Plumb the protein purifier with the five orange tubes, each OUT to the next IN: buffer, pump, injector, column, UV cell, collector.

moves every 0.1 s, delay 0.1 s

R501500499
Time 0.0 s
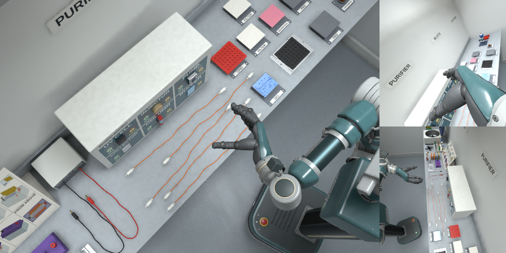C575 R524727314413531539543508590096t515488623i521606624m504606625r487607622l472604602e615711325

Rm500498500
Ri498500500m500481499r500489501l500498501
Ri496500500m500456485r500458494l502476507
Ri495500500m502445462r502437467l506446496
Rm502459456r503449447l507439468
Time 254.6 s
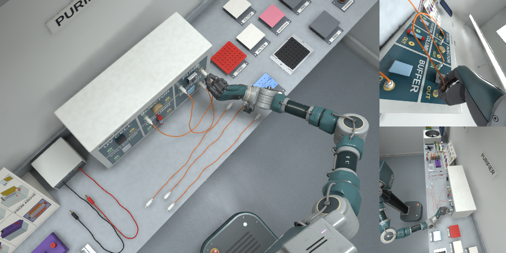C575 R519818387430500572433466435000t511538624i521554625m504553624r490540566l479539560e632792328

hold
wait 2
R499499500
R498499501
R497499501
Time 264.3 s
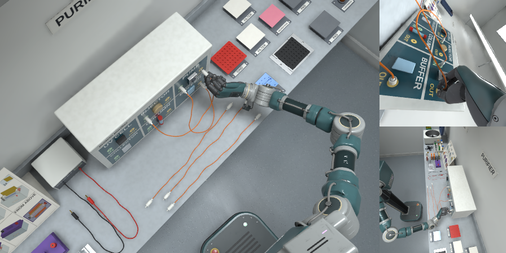C575 R518819390430500572433466435000t515539625i523554625m505547615r490540566l479539560e629793329

Rt499498499m500501502
hold
Rt499497499
Rt500499499m500503503
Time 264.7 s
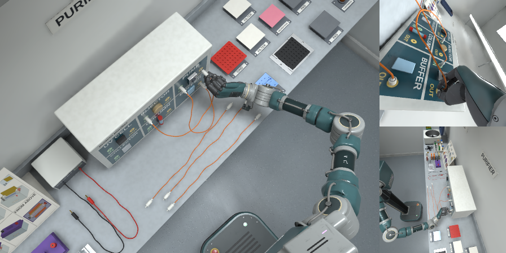C575 R517819390430500572433466435000t515536624i523553624m505545614r490540566l479539560e629793329

Rt500501499m500505504
R499497499t500504499m500506504
R498496499
R497495499
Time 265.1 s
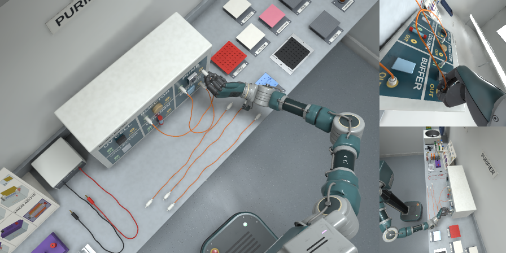C575 R518819390430500572433466435000t515537624i523553624m505545614r490540566l479539560e629792329

R496494500
R495494501t500503501m499503503
R495496502
R495497502m499504503
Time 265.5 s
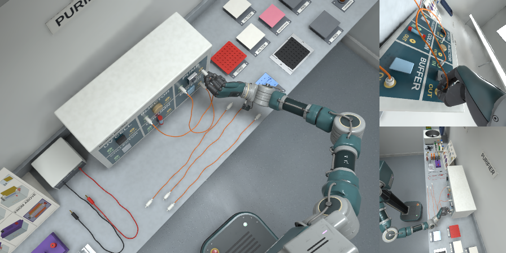C575 R517818390430500572433466435000t515537625i523552624m505545614r490540566l479539560e629792329

Rt500504500m499506504
R496497502t500505499m500506504
hold
hold
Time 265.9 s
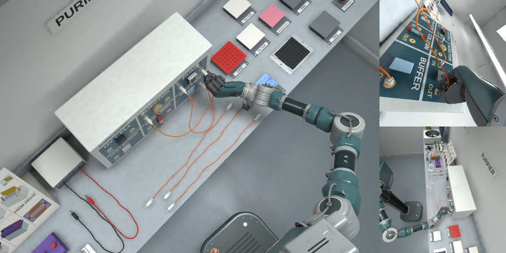C575 R517818390430500572433466435000t515538625i523552624m505546614r490540566l479539560e629792329

hold
R496497502
hold
hold
hold
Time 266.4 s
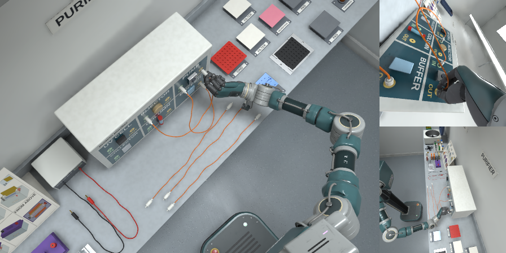C575 R517818390430500572433466435000t515538625i523552624m505546613r490540566l479539560e629792329

hold
hold
hold
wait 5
R495498503t499500498m500503505
